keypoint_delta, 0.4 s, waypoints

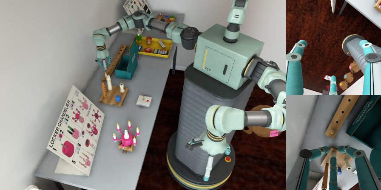R -291 1084 1318, 2 100 0, 96 -2 -27, 29, tips 0 -22 146, 20 11 147, -20 11 147. L 225 834 462, 0 100 0, -71 0 70, 142, tips 0 82 147, 71 -41 147, -71 -41 147. Base. Camera 1236, -2 72 69, 100 2 0

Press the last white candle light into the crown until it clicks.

R486550538503500500494501502t500500500i500500500m500500500 L500500500500500500500500500 B500500500
